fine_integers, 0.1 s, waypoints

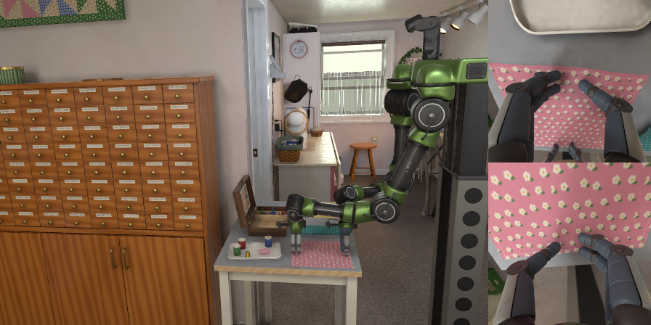R 344 69 819, -1 0 -100, 0 -100 0, 26, tips 0 -22 145, 12 21 147, -12 21 147. L 552 73 819, 0 0 -100, 0 -100 0, 26, tips 0 22 145, 12 -21 146, -12 -21 147. Base. Camera 483 1694 1595, 17 -96 -23, -99 -16 -4
34388,6899,81905,31403,49,-83,2632,0,-2240,14527,1151,2086,14667,-1152,2118,14666,55232,7303,81944,-31386,-31,18,2646,0,2238,14546,1151,-2128,14644,-1152,-2107,14681,0,0,0

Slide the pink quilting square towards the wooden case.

34368,6860,81466,31403,38,-50,2696,0,-2316,14541,1151,2084,14661,-1152,2181,14671,55246,7258,81555,-31465,-19,-120,2667,0,2315,14528,1151,-2223,14653,-1151,-2097,14686,1,98,0
